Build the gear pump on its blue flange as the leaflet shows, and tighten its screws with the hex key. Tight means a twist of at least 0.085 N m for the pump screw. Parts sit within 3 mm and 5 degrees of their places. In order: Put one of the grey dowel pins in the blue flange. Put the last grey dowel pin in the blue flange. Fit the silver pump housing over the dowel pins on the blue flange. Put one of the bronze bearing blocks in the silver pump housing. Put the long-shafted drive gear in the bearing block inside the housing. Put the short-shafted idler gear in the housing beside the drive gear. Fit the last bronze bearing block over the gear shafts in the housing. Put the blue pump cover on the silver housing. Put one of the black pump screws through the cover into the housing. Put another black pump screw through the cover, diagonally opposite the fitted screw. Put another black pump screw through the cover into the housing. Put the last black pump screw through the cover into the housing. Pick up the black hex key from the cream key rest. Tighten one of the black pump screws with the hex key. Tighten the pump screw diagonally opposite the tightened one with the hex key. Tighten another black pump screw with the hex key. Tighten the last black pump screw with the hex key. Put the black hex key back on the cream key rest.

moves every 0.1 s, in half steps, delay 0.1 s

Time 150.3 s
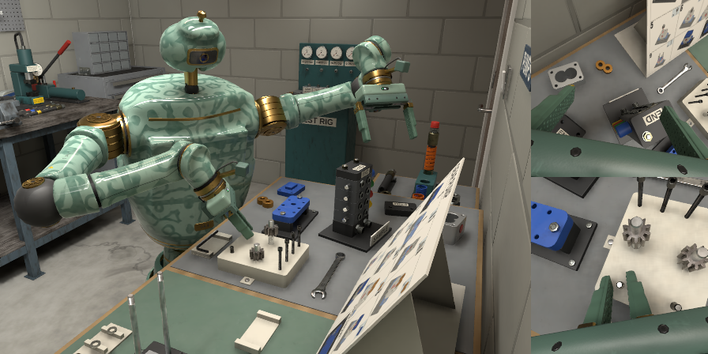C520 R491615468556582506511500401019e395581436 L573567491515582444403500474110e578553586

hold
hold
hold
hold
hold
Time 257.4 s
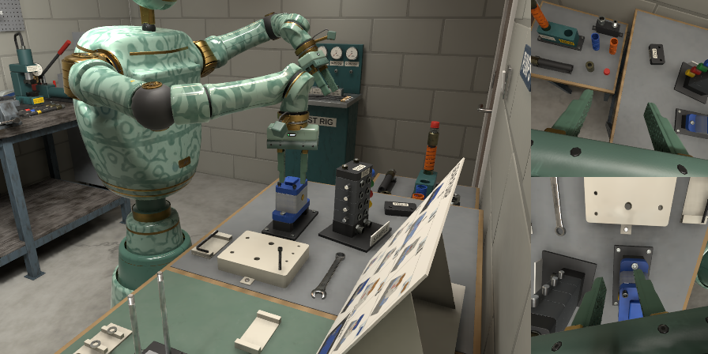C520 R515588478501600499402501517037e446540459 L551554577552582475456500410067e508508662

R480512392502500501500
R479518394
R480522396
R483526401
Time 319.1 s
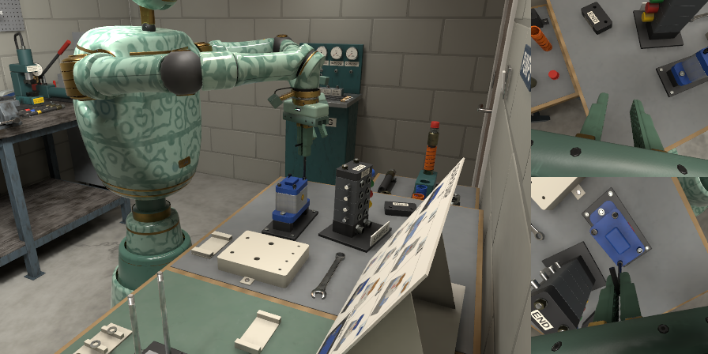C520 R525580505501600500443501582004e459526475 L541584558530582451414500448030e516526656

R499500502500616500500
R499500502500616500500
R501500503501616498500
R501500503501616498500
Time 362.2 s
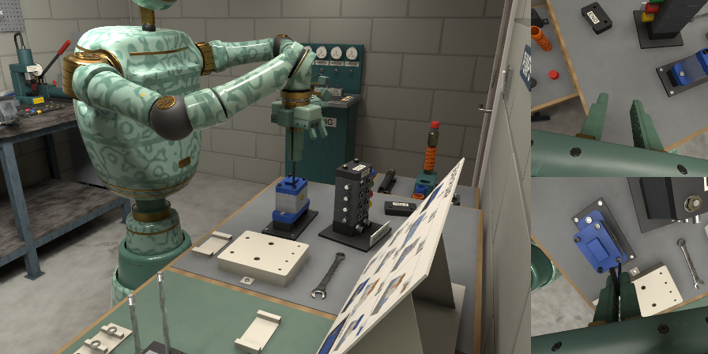C520 R518578491500600501573500431004e453548469 L541584558530582451414500448030e516526656

R501506504
R497506501
R498504499
R500504500
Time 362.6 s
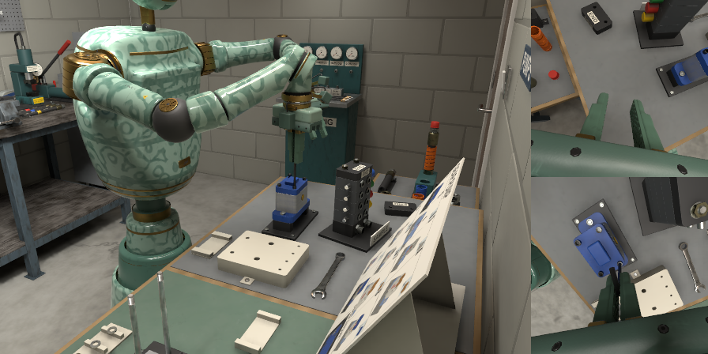C520 R518580491501600500573500432004e453549470 L541584557530582451414500448030e516526656

R500504500500508500500
R500502500500548500500
R501502498500594500500
R501502498500614500500
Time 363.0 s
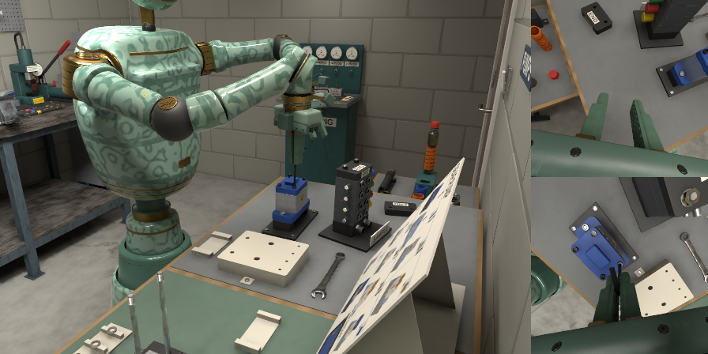C520 R519580491501600500554500416004e453549469 L541584558530582451414500448030e516526656

R501502498500616500500
R499502497500618500500
R499500497500618500500
R498500499500618500500
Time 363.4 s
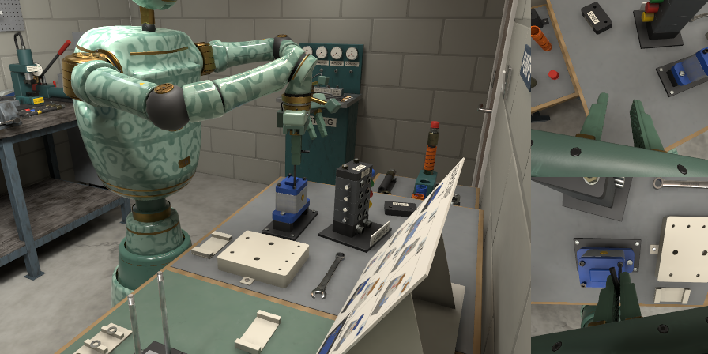C520 R519580491501600500468500405004e452542466 L541584558530582451414500448030e516526656

R498500499500616500500
R496500499500618500500
R496500499500616500500
R497500501502616501500
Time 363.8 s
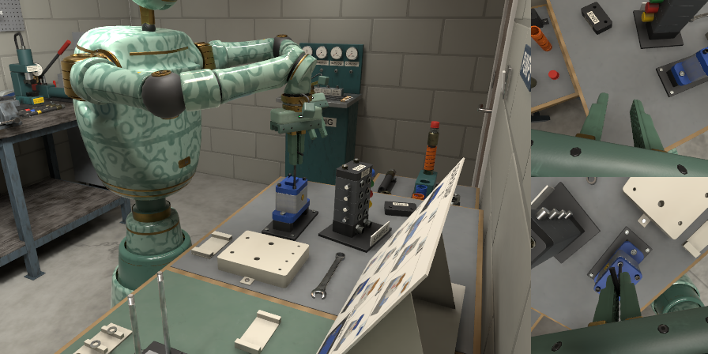C520 R518580490501600499406501465004e451535464 L541584558530582451414500448030e516526656

R497500501502618501500
R497500501502618501500
R497500503500616500500
R499500504500618500500
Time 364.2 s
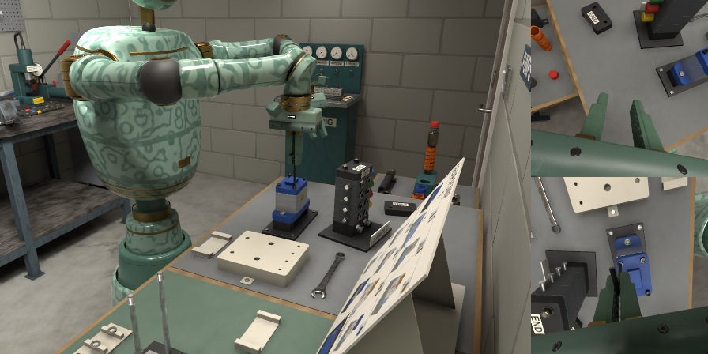C520 R518580490500600499414500551004e451528464 L541584558530582451414500448030e516526656

R499500504502616501500
R499500502502618501500
R499500504500616500500
R501500504500618500500
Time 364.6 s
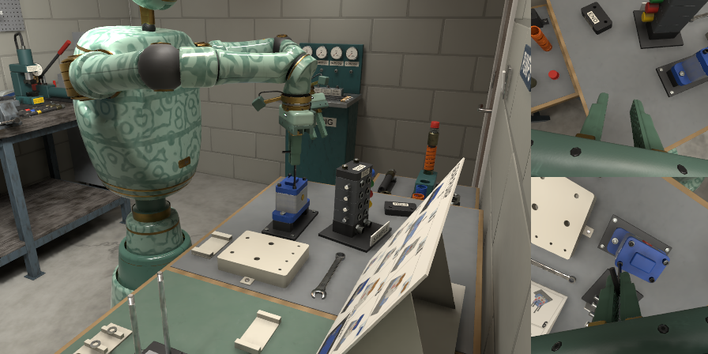C520 R517580491499600500485500599004e450522464 L541584558530582451414500448030e516526656

R501500504501616498500
R501500503501618498500
R501500503500618500500
R501500503502618501500
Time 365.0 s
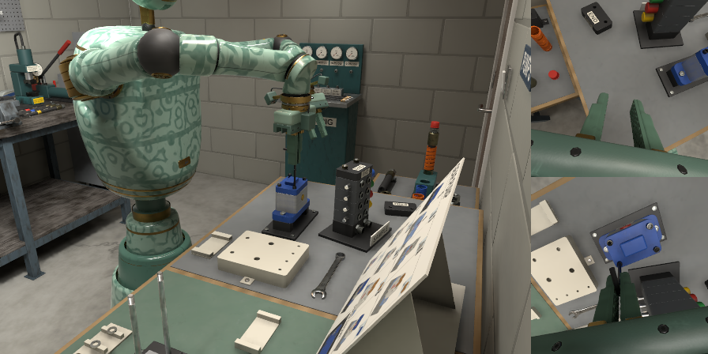C520 R517581491500600500567500574004e450515466 L541584558530582451414500448030e516526656

R502500501501608498500
R502496501501562498500
R500490500500512500500
R500486500500482500500
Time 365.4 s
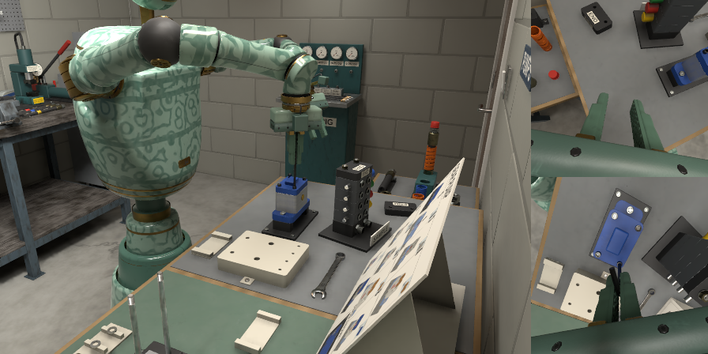C520 R518580491500600501597500522004e451510469 L541584558530582451414500448030e516526656

R499488502501462498500
R496492499500430500500
R497496497500402500500
R497500497500390500500
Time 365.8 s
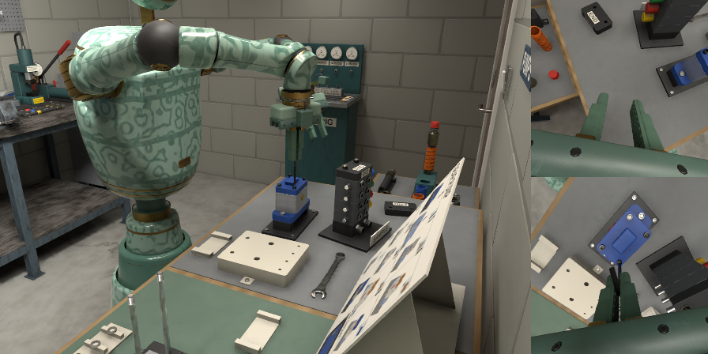C520 R518578491500600501581500559004e450512467 L541584558530582451414500448030e516526656

R497500497498388499500e501522492
R497500497498388499500
R496498499500388500500
R499500497500388500500
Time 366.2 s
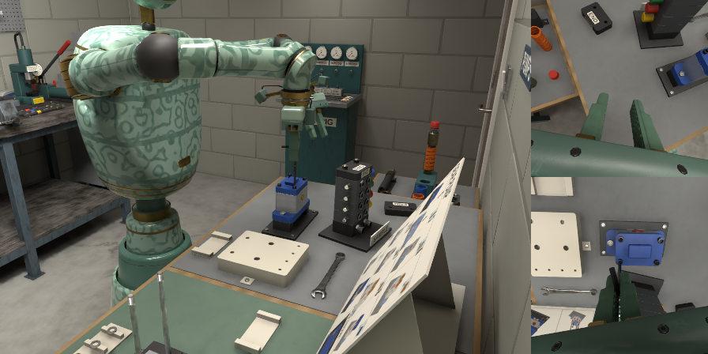C520 R517578491500600500509500600004e450518465 L541584558530582451414500448030e516526656

R499500496500388500500
R499500496498386499500
R499498497498386499500
R501498498500388500500
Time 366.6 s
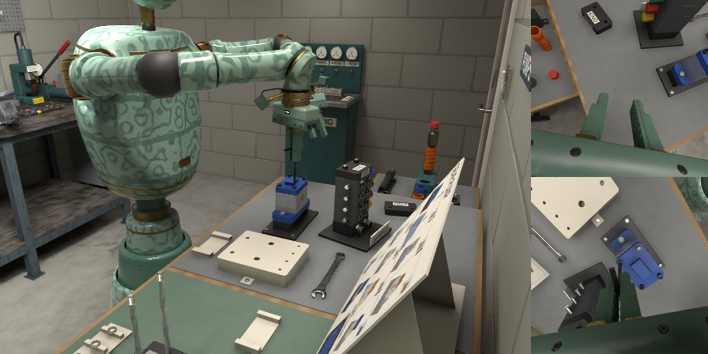C520 R517578490500600500431500572004e450525463 L541584558530582451414500448030e516526656

R501500498500388500500
R501500498498388499500
R500498500498388499500
R500498500500388500500
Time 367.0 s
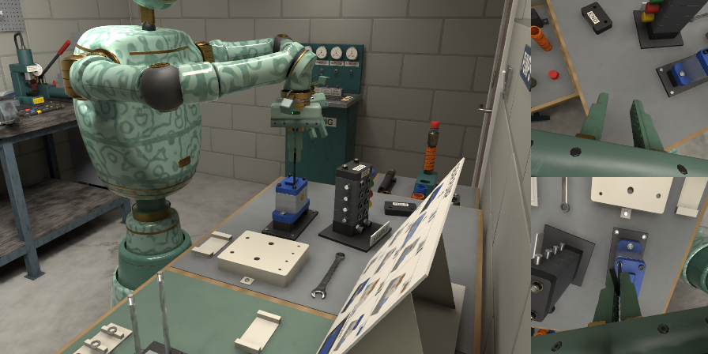C520 R518578489500600499401500484004e451533464 L541584558530582451414500448030e516526656

R500500500500388500500
R500500500500388500500
R501498503500388500500
R499498502500388500500
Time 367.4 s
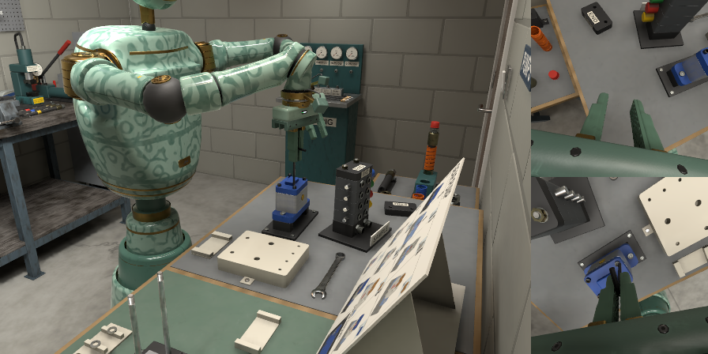C520 R518578489500600500438500421004e451538464 L541584558530582451414500448030e516526656

R499500502500388500500
R497500501501388498500
R497500501501386498500
R497498501500386500500
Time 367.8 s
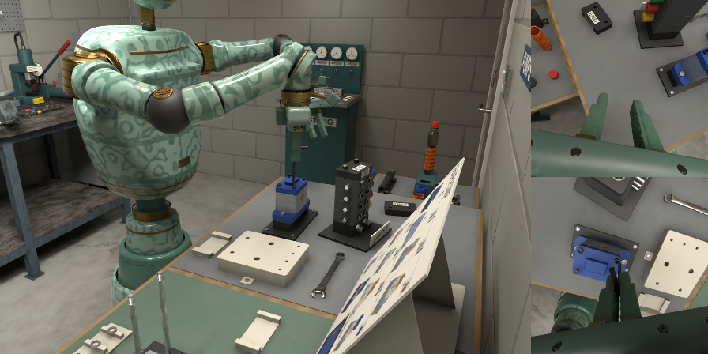C520 R518578489501600500519500402004e452544466 L541584558530582451414500448030e516526656

R497498501500396500500
R497500501500434500500
hold
hold
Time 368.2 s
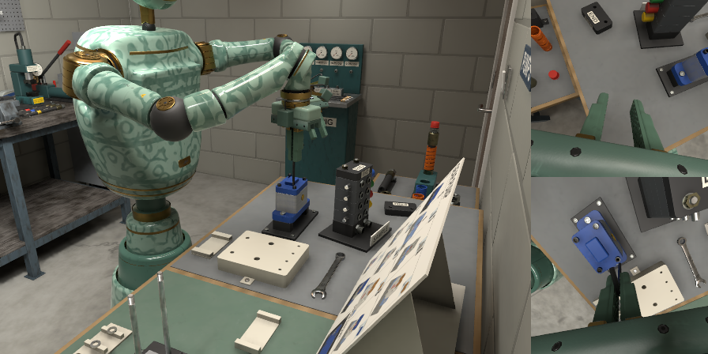C520 R518578490501600501572500430004e453548468 L541584558530582451414500448030e516526656

R499498502
hold
hold
R502502507500498500500
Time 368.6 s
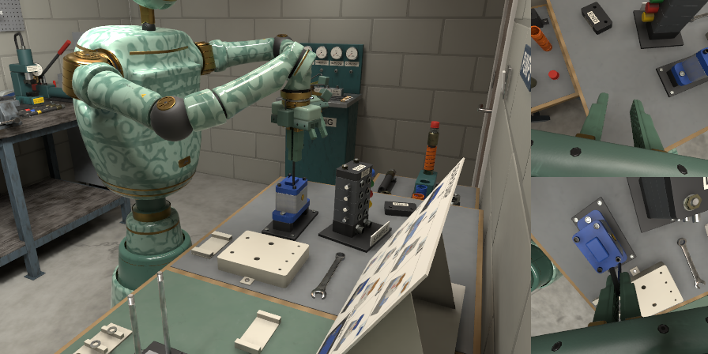C520 R518578490500600501572500430004e453548469 L541584558530582451414500448030e516526656

R504504512
R503506510498498499500
R501506503
R498506499
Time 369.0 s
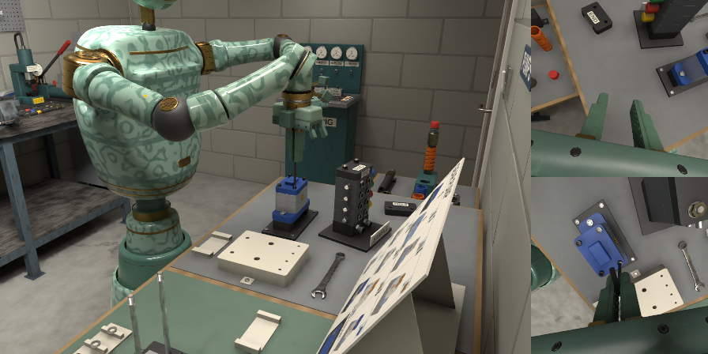C520 R518579492501600500573500431004e454549470 L541584558530582451414500448030e516526656

R498504499
R500504500
R499504502500508500500
R500502500500548500500
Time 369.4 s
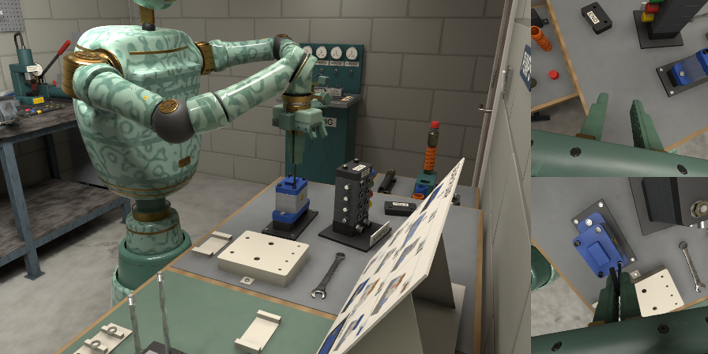C520 R518580491500600500572500431004e453550470 L541584558530582451414500448030e516526656

R501498498501590498500
R501498498501610498500
R501498498500610500500
R499498497500610500500
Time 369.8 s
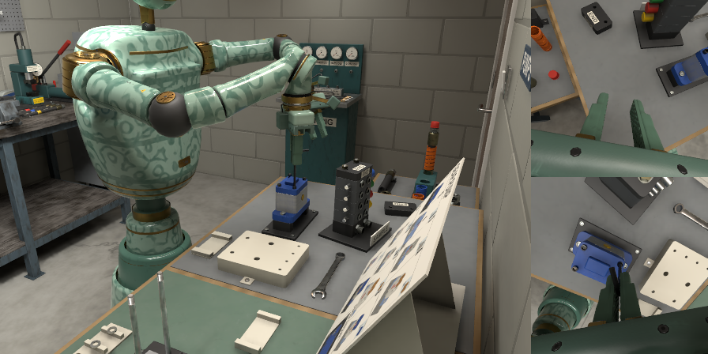C520 R519580491501600500514500401004e453546468 L541584557530582451414500448030e516526656

R499498497500614500500
R499498497500614500500
R496498499500612500500
R496498499500612500500
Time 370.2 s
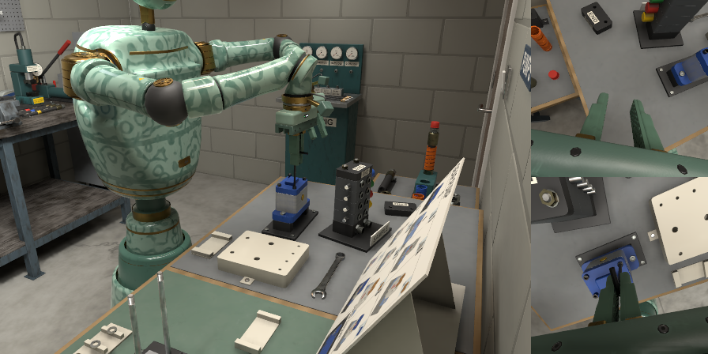C520 R518581490501600500434500425004e452539465 L541584558530582451414500448030e516526656

R496498499500612500500
R497498501500612500500
R497498501500612500500
R497498501502612501500
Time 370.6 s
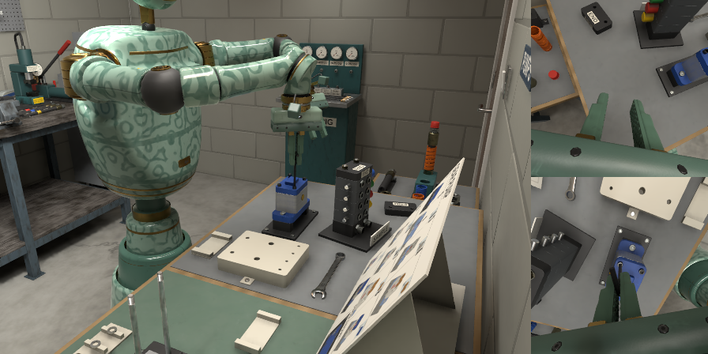C520 R518581490500600499400500499004e451533464 L541584558530582451414500448030e516526656

R497498501502614501500
R497498503500612500500
R497498503500612500500
R499498504501612498500
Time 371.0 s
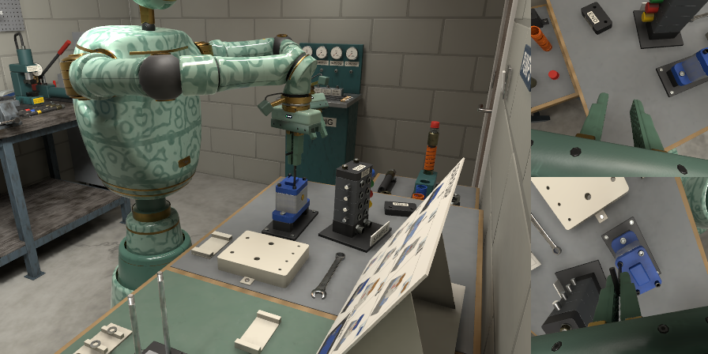C520 R517581490500600499434500575004e451526464 L541584558530582451414500448030e516526656

R499498504501614498500
R499498504500612500500
R501498504502610501500
R501498503503596499500
